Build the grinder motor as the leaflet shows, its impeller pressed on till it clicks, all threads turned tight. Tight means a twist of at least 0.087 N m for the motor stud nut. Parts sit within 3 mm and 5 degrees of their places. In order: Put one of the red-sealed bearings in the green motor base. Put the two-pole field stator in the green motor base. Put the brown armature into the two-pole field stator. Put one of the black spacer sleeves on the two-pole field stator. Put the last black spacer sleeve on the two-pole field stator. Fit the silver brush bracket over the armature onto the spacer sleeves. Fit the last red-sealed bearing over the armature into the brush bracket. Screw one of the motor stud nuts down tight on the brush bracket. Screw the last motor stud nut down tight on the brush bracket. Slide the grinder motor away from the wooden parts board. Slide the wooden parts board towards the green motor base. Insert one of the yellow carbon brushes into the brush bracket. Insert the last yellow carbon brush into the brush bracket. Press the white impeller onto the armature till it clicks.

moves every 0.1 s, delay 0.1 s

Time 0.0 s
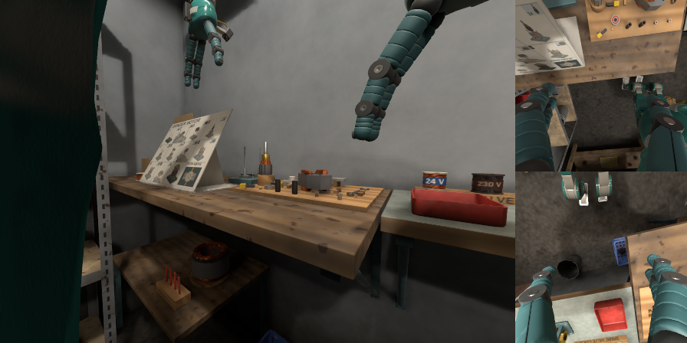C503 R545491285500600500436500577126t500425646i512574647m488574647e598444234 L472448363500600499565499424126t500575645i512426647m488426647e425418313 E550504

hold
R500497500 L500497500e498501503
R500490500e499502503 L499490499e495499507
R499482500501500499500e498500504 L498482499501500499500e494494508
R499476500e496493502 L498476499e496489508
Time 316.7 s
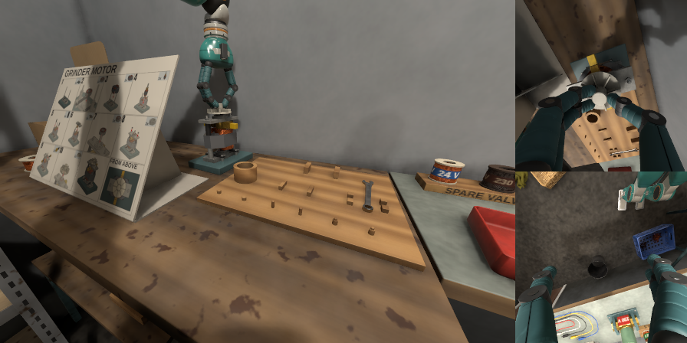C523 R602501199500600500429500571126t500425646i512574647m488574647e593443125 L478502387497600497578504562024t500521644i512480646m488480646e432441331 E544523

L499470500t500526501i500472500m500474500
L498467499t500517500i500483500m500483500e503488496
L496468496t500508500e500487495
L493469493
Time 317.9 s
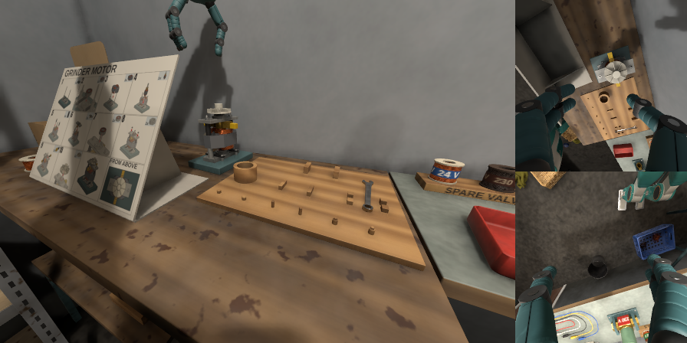C523 R602501199500600500429500571126t500425646i512574647m488574647e593443125 L471473380497600497578504562074t500546645i512455646m488455646e426433326 E544523

hold
hold
hold
hold
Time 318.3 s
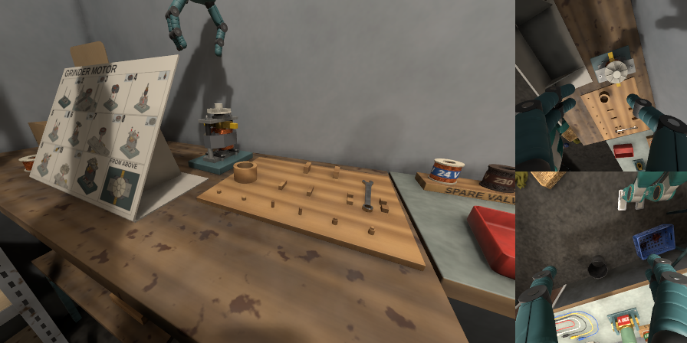C523 R602501199500600500429500571126t500425646i512574647m488574647e593443125 L471473380497600497578504562074t500546645i512455646m488455646e426433326 E544523

hold
hold
hold
hold
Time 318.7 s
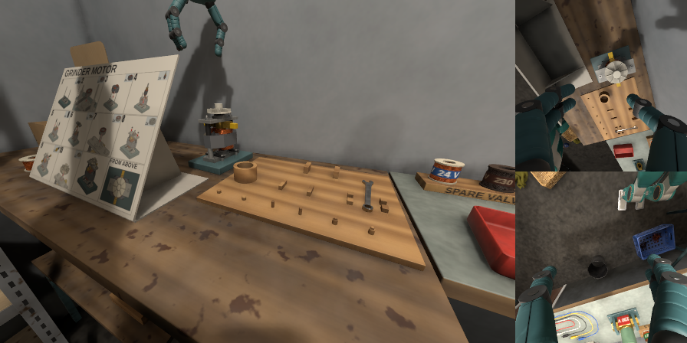C523 R602501199500600500429500571126t500425646i512574647m488574647e593443125 L471473380497600497578504562074t500546645i512455646m488455646e426433326 E544523

done
